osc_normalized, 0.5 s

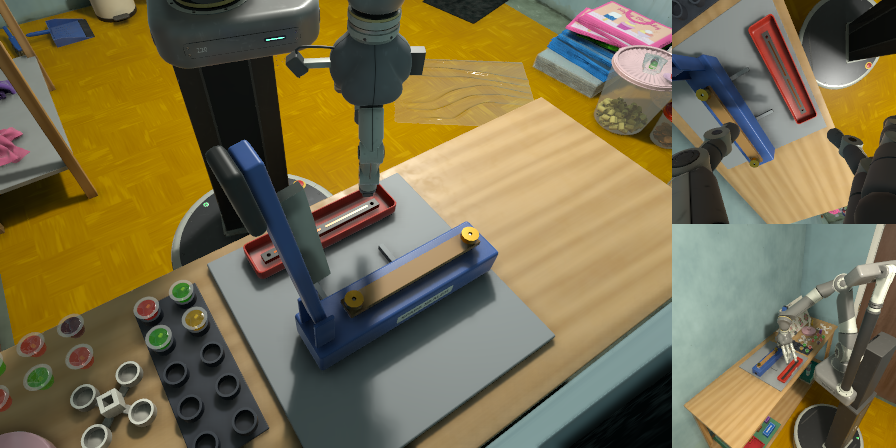R 435 168 233, 0 -1 -100, -97 25 0, 120, tips 0 -73 176, 30 125 157, 0 71 178, -30 122 159. Base. Camera 893 -7 686, -58 17 -80, 28 96 0

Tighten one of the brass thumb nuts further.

done
